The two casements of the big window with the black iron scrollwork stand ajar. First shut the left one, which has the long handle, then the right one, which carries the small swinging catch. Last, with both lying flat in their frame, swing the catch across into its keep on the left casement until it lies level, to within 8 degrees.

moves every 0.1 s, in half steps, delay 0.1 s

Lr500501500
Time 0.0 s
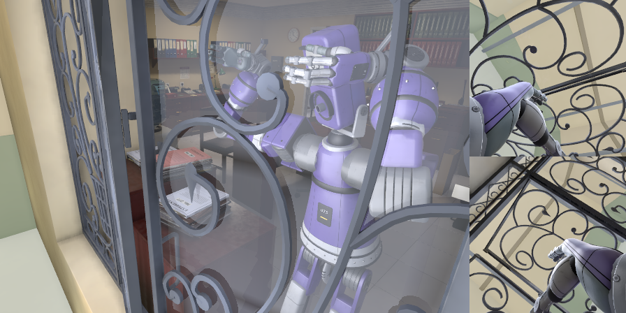C521 R496504492494490401401487507096t515488623i521606624m504606625r487607622e493580549 L534504409414484549551474582096t515512623i521394624m504394625r487393622e572558359

R496500491503502501500t500506501i500494501m500494500r500494500 L494504501503504501500t500494501i500506501m500506500r500506500
R488498477506504504500t500511501i500489501m500488500r500488500 L484510504506510504500t500489501i500511501m500512500r500512500e499524494
R477494449512508510500t500511501i500488501m500488500r500488500 L467524505513522503500t500488501i500512501m500512500r500512500e499552485
R467492420519512515500t500512500i500488500m500488500r500488500 L450538507521534501500t500487500i500512500m500512500r500512500e484586490
R461492401522514521500t500512500i500489500m500488500r500488500 L438556506521536494500t500488500i500511500m500512500r500512500e471598501
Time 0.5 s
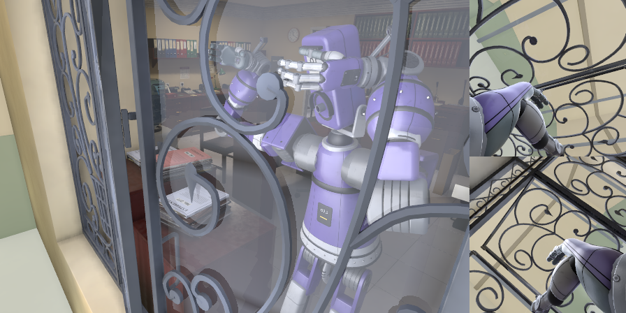C521 R492503485491495401402483510079t515500624i521593626m504594625r488594622e494579550 L530507411420480556559470575078t515500624i521407626m504406625r488406622e571563357

R458492398521516523500t500512500i500490500m500488500r500488500 L436566506516526483500t500488500i500510500m500512500r500512500
R452498401517516525500t500512500i500489500m500488500r500488500 L435578504506514472500t500488500i500511500m500512500r500512500
R452498405513516527500t500501500i500498500m500497500r500495500 L437584500500506469500t500489500i500511500m500511500r500510500
R452506410511514530500t501512499i500493499m500497499r500495500 L439588495495498469500t500495500i500503500m500502500r500505500
R451510411510512533500t500501500i500496500m500497500 L439596490490494467500t501480496i500511498m500506499r500503500
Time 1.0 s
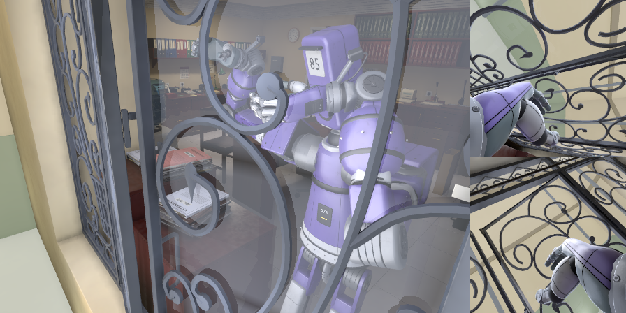C521 R480503460476509403410460518051t515514624i521579626m504579625r488578622e501564554 L514526412427489567563452561041t515481624i521425626m504425625r488425622e566582358

R452516414509510536500t500503500i500496500m500495500r500497500 L444598490486488467500t500499500i500502500m500502500
R460520420508506538500t500511498i500493499 L446600491482484469500t501491498i500508499m500506499
R467524420507504541500t502528493i500485497m500493498 L450602489479480468500t499508501i500497500m500499500
R473528424505500540500t500503500i500498500m500498500 L455602487476480470500i500497500
R476532425505498542500t499488502i500507501m500502500 L459604480474478471500
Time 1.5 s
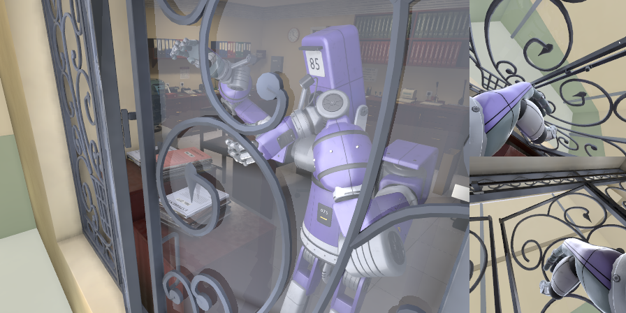C521 R470507441468508406427435520024t516531622i521567624m504573625r488575622e501552549 L501550410420516558543446573028t516473623i521431625m504429625r488426622e565588359

R477536429505496542500t499484503m500503501 L461604475472478471500
R479538432505498540500 L463602471470478472500
R481540436505498538500 L464600469469480473500
R479540437505500538500 L464600464466482472500e499502503
R477540437503500537500 L465600462466486472500e497500504
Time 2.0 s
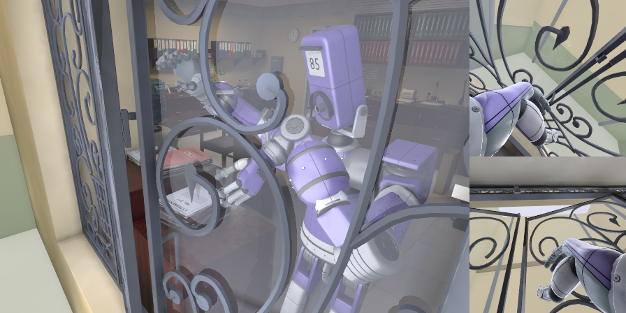C521 R464517421467501405457411514039t515520624i521574625m504574625r488575622e492548538 L490580401420551532513462592037t515479624i521427625m504427625r488427622e564591360

R477542437502500535500 L468598458465490471500e496502504
R477546436502500535500 L469602457466492468500e490508507
R483542439500500531500 L472588458467494470500e489502510
R488540445500500527500 L476576461471496474500e489502510
R495534458499498521500 L484558468478496479500e491500509
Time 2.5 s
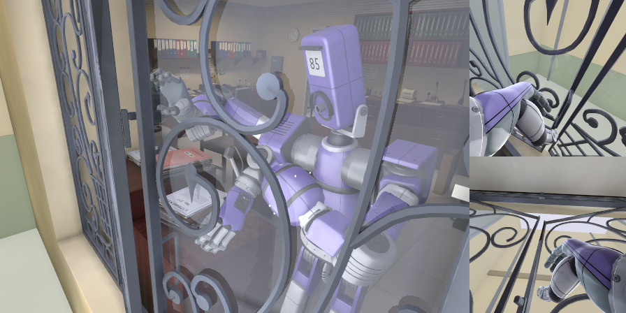C521 R459527405468493406485402513039t515520624i521574625m504574625r488575622e484547522 L483605390436576507499490600037t515479624i521427625m504427625r488427622e563591361

R497524472500498513500 L491540478486498485500
R500512487 L496518488492500493500
R500506496499500503500 L498506496496500497500
hold
L500500500
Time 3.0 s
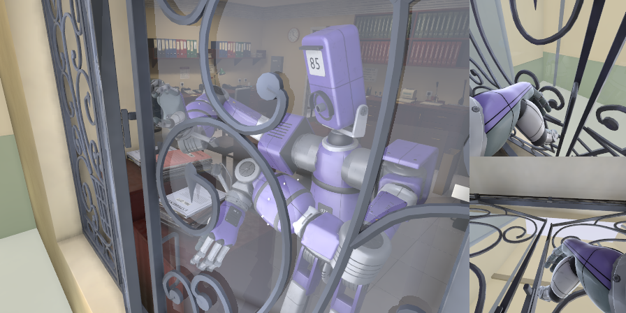C521 R458532400469490405494401513039t515520624i521574625m504574625r488575622e481547514 L481613385443582499498500600037t515479624i521427625m504427625r488427622e562592363

Lr500501500
L491506500t500495500i500504500m500504500r500505500
L476516501t500496500r500505500
L462524501t500496500i500504500m500504500r500505500
L455526500t500497500i500504500m500504500r500505500
L457522499t500497500i500504500m500504500r500505500
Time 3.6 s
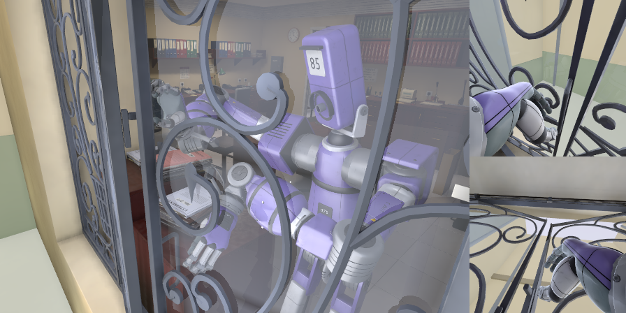C521 R458532400469490405494401513039t515520624i521574625m504574625r488575622e481547514 L476616385443582499498500600029t515475624i521432625m504431625r488433622e560593365

L463516498t500497500i500504500m500504500r500505500
L470510499t500497500i500504500m500504500r500505500
L479504499t500497500i500504500m500504500r500505500
L485502501t500497500i500504500m500504500r500505500
Lt500496500i500504500m500504500r500505500
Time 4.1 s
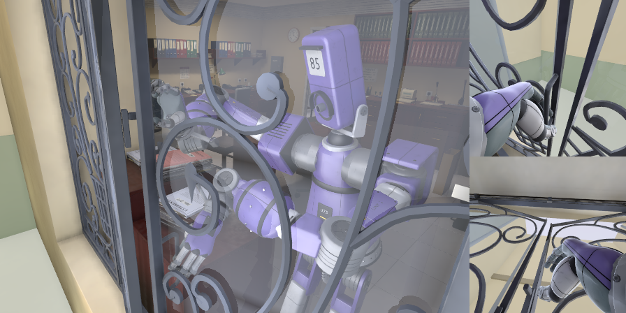C521 R458532400469490405494401513039t515520624i521574625m504574625r488575622e481547514 L467620385443582499498500600018t515471624i521438625m504438625r488441622e555594369

Lt500496500i500504500m500504500r500505500
Lt500496500i500505500m500504500r500505500
Lt500496500i500505500m500505500r500504500
Lt500496500i500505500m500499500
L498500501t500496500i500505500m500499500
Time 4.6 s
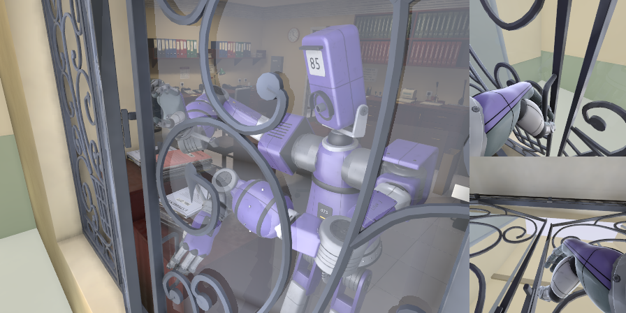C521 R458532400469490405494401513039t515520624i521574625m504574625r488575622e481547514 L467620385443582499498500600006t515465624i521445625m504443626r488448622e555594370

R500500500 L502500504t500496500
L511500512500504500500t500496500
L526500525500506500500t500496500e510500488
L544500543500510500500t500499500i500503499m500503499r500503500e513502487
L557500556500514500500t501493497i499507497m500505498e517506485
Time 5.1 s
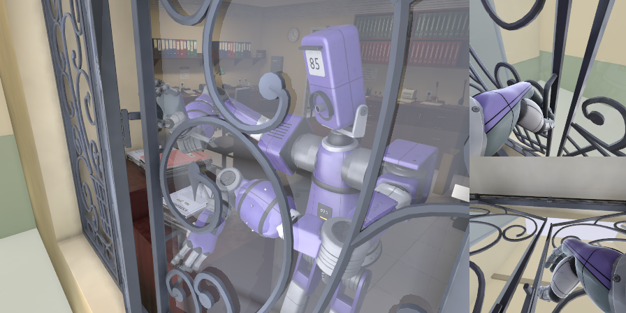C521 R458532400469490405494401513039t515520624i521574625m504574625r488575622e481547514 L470620388443582500501500600001t515460624i521448626m504440626r488449622e556594369

L566500561500518500500t502485493i499512495m500507497e517510485
L565500557500516500500t503477489i498516493m500509496e515508486
L555500546500514500500e512494487
L545498536501510497500i496513494e508480489
L532500524501508497500m501508496e505484493
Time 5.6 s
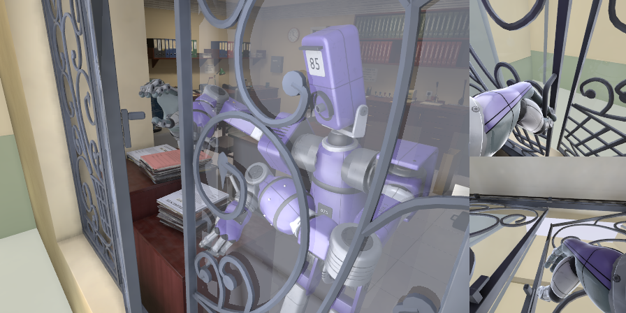C521 R458531400469489405494401513039t515520624i521574625m504574625r488575622e481547514 L485620402443581508514500599000t515456623i525453624m503442625r487452622e560595365

L524500517
L519500511501504502500t505482492m501507497
L516500510501504502500t504484494i503513495m501506498
L515500508t504486495i503512495m500505498
L513500509500502500500t504485494m500506498
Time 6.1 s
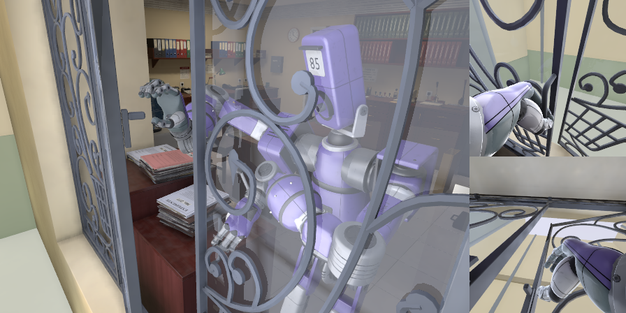C521 R458532400469490405494401513039t515520624i521574625m504574625r488575622e481547514 L491620406444582510518500598000t513457623i521450625m504442626r487452622e561593364

L509500504t503483492m500507497
L506500504500502500500t504481491i498513494m501509496
Lt504480491
Lt503481491
R502498495t500503500i500497500m500497500r500496500 Lt501487494i495509496m500507497
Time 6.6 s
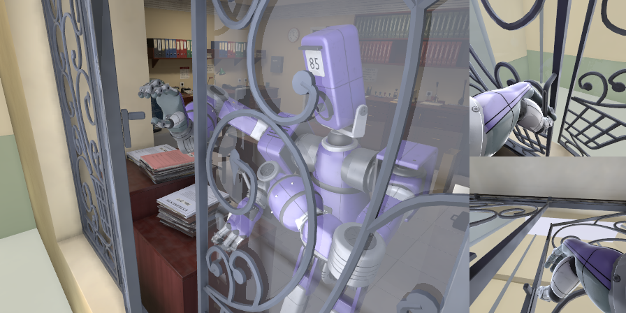C521 R458532400469490405494401513039t515520624i521574625m504574625r488575622e481547514 L492620407444582511519500598000t516455622i526452625m504441626r488452622e561594364

R499500471t500505500i500496500m500495500r500495500e493498472 L502498499t500496499i497503499m500502499
R495502446i500496500m500495500r500495500e484508450 L503498496t500501500i500499500m500499500r500499500e503496496
R492504430t500504500i500496500m500495500r500495500e478520439 L509500496t500501500i501499500m500499500r500498500
R492496435t500503500i500496500m500495500r500495500e480526443 L517502494t500502500i501499500m500498500r500497500
R491506446t500503500i500496500m500495500r500495500e485522452 L530512494t500501499i500498499m500498499r500497500
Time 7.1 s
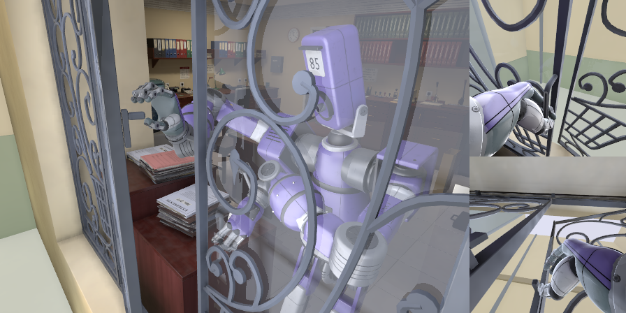C521 R457531391469489405494401513029t515525624i521569625m504568625r488568622e478548505 L492619407443582511519500598000t515458623i525449625m504439626r488451622e561593363

R494500465t500503500i500496500m500495500r500495500e491514469 L543520492t498505499i501491500m500495499r500492500
R498498483t500503500i500496500m500495500r500495500e496506484 L552534496t497512500i497484499m500490500r500486500
Rt500504500i500496500m500495500r500494500 L555550503t499519500i494480497m500486500r500483500
R498498501i500496500m500498500r500494500 L554568509t500517501i497484499m500488500r500482500
R496502500t499504500i500496500m500501500r500494500 L549582513i498493501m500494500e522548500
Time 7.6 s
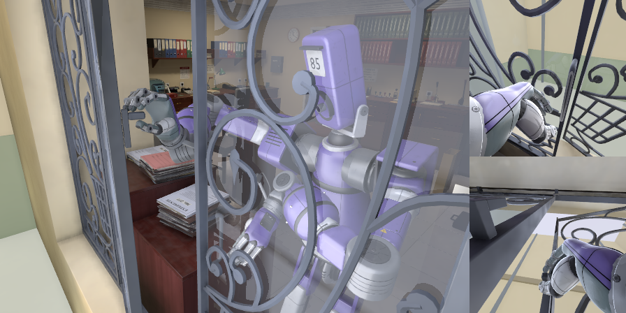C521 R455532383469489405494401513017t516530624i521563625m504560625r488560622e476552498 L503626406443582511519500598028t515472624i524430625m504428626r488435622e567598360

Rt499504500i500496500r500494500 L543588519i499500501m500500499e516548505
Rt500504500i500495500r500495500 L536584518500498500500m500502500e514546511
R500500500t500502500i500501500 L528568515m500501500e511538512
R497500499t501509497i500495498m500497499r500502500 L519546511
Rt502519493i499490496m500494498 L510524506
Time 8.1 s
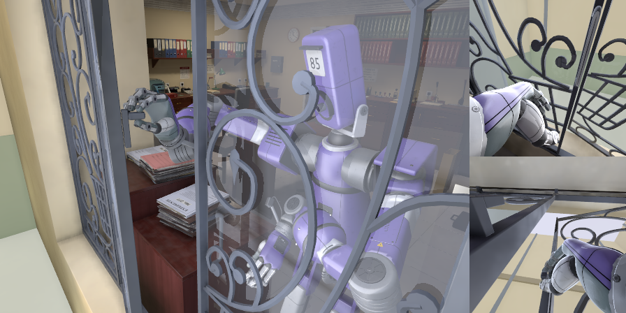C521 R455532383469490405494401513012t515533625i521560626m504561625r488551622e476552497 L513648410443582510519500598044t515482624i521424625m504424625r487424622e572610361

Rt503524490i499485494m500492497
hold
Ri499485494m501492497
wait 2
R508498507500498500500
R522498518500496500500
R544498534500490500500
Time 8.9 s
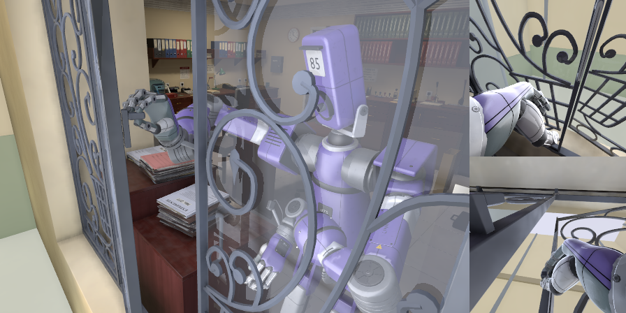C521 R455532383469490405494401513009t515536624i521558625m504560625r487554622e476552498 L514649411443582511519500598044t515482624i521424625m504424625r487424622e572612362

R564498551500486500500 L501500502
R575498565500482500500
R579500572500480500500
R574500572500480500500
R565500568500482500500
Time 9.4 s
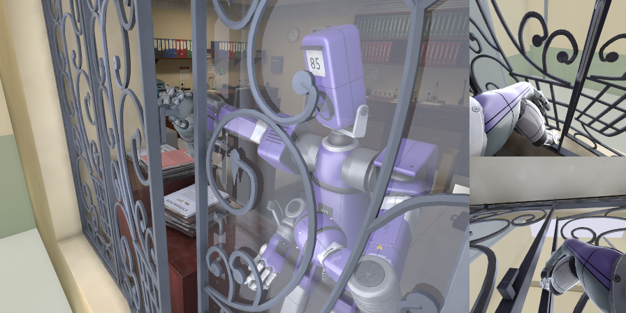C521 R471532394481490402492401512009t515535624i520558625m504559625r487554622e477553511 L514649410443582511519500598044t515482624i521424625m504424625r487424622e572612362

R551500557500486500500
R539500546500488500500
R526498534500492500500
R517500525500494500500
R512500519
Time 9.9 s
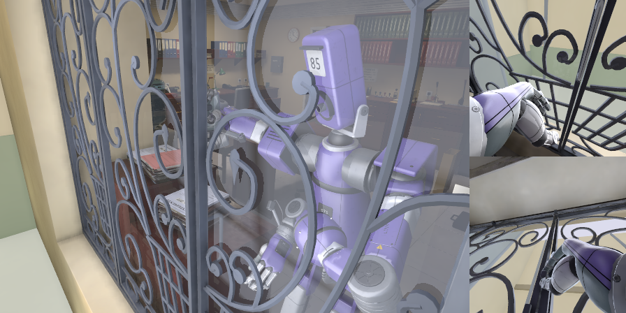C521 R485532407493490401491401510009t516535624i521558625m504559625r487554622e480558525 L514650410443582511519500598044t515482624i521424625m504424625r487424622e572612362

R509500518500496500500
R507500514
hold
hold
hold
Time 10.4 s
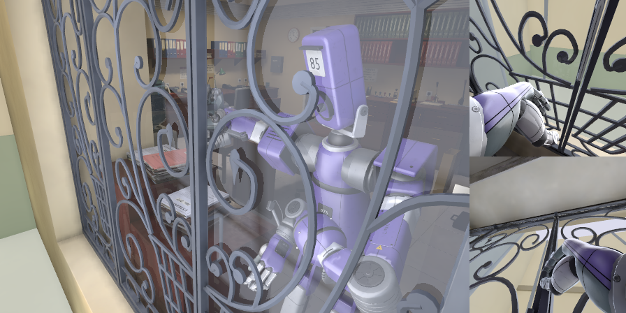C521 R487532409495491401491401510009t515536624i520559625m504559625r487554622e481559527 L514650410443582511519500598044t515482624i521424625m504424625r487424622e572612362

R504498507505498506500t501523491
R508496503513498512500
R513496498521500519500
R518496491528500524500
R521496487532500529500
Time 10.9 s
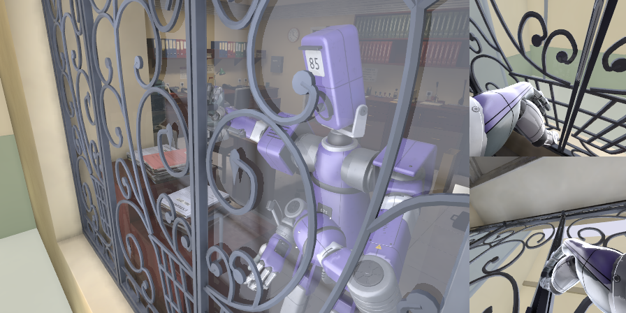C521 R488532408495500400500400500009t515536624i520559625m504559625r487554622e482558529 L514650410443582511519500598044t515482624i521424625m504424625r487424622e572612362

R521498487532498529500
R519500488530498529500
R519502488530500529500e502492499
R521504487532500529500e497496495
R521506487531500527500e496492488
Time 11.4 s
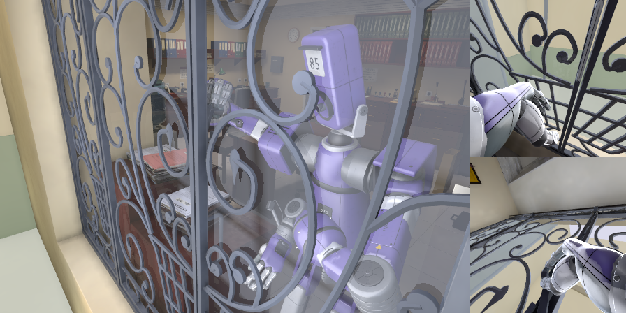C521 R491533404492526404524407473009t514536624i520559625m504559625r487554622e484554530 L514650410443582511519500598044t515482624i521424625m504424625r487424622e572612362

R519508488532498529500
R518508491532498529500
R518510491532498529500
R518510491532500529500
R518512491532500529500
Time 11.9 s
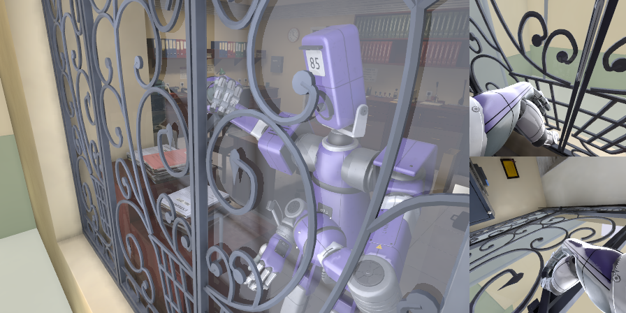C521 R494536401484548414545426450008t514536624i520559625m504560625r487554622e484550526 L514650410443582511518500598044t515482624i521424625m504424625r487424622e572612362

R517512494532500529500
R515514495532500529500
R513514495531500527500
R513516495532500529500
R512516496531498527500
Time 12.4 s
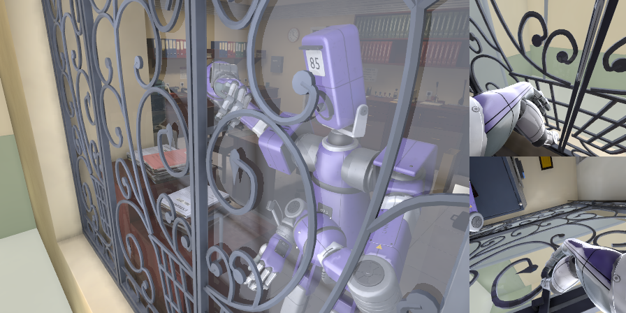C521 R496540399469564430559455433008t514536624i520559625m504560625r487554622e487540520 L514650410443582511518500598044t515482624i521424625m504424625r487424622e572612362

R513516498531498527500
R511516499529500526500
R509514500524500521500e516472474
R508510503519500515500t503522490e510482479
R506506504512500510500
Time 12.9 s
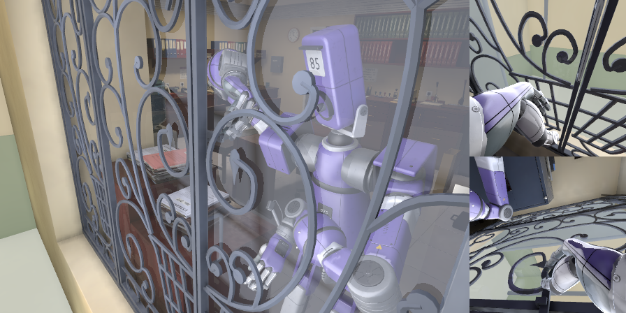C521 R497544398456571445566483426008t514536624i520559625m504560625r487554622e492530512 L514650410443582511518500598044t515482624i521424625m504424625r487424622e572612362

R506502504
hold
hold
R504500504t503517494i500488496m500494498
R504498503t501506498i500496499m500498499
R508496507499500498500t500499500i500501500m500501500
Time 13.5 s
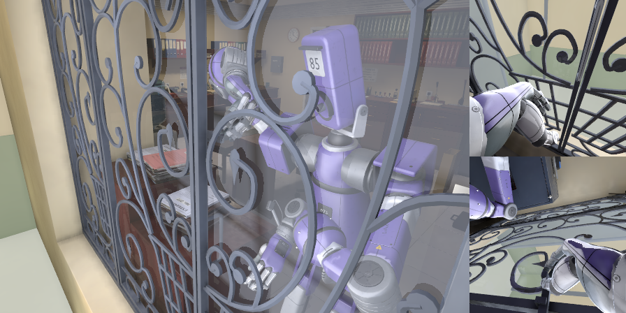C521 R497544398453571448566489426009t514536624i520559625m504560625r487554622e492529511 L514650410443582511519500598044t515482624i521424625m504424625r487424622e572612362

R511494512498500496500i500501500r500502500
R515490526496500496500t500499500i500502500m500502500r500503500
R516488537492500493500t500498500i500502500m500503500r500503500
R514488551488500490500t500494500i500504499m500506500r500507500
R508490565487500487500t500489501i500510500m500510500r500515500
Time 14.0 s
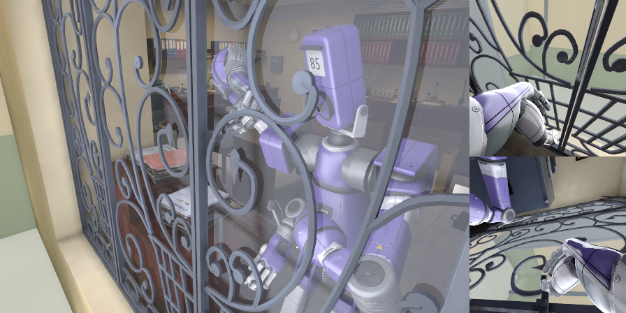C521 R500542403456571445566483426015t514533624i520562626m504563625r487558622e493530516 L514650410443582511519500598044t515482624i521424625m504424625r487424622e572612362

R500492580484500486500t501485501i500514500m500514500r500518500
R494496586483500484500t501488500r500514500e488578578
R491498572487500487500
R491500549491500491500t500497500i501502500
R496500522
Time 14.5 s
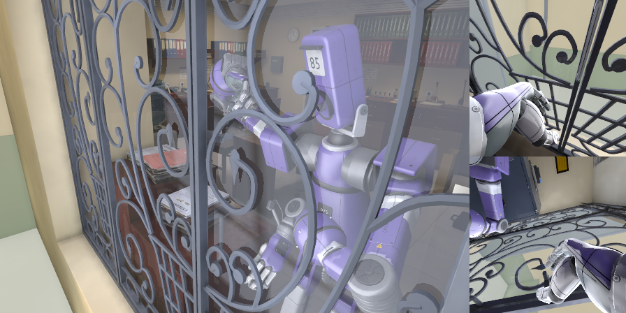C521 R500540422464567435562466430046t515517624i520577625m504578625r487578622e491546534 L514649411443582511519500598044t515482624i521424625m504424625r487424622e572612362

R499500507499500498500
hold
hold
hold
hold
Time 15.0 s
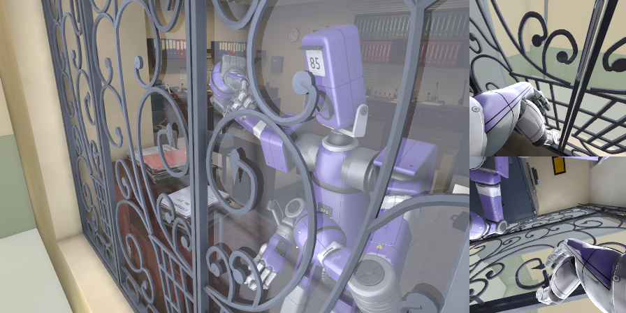C521 R500541424465567434562464430047t515516625i521577626m504578625r487578622e491549536 L514650411443582511519500598044t515482624i521424625m504424625r487424622e572612362

hold
hold
hold
hold
hold
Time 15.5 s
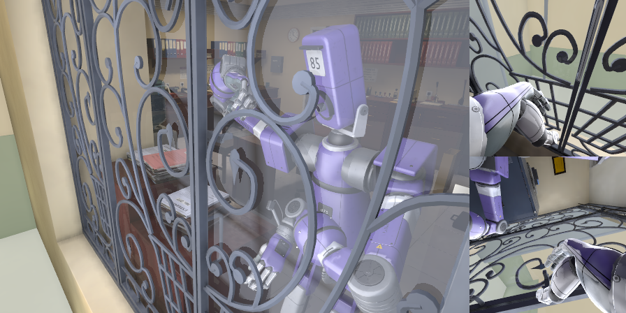C521 R500541424465567434562464430047t515516625i521577626m504578625r487578622e491549536 L514650411443582511519500598044t515482624i521424625m504424625r487424622e572612362

done
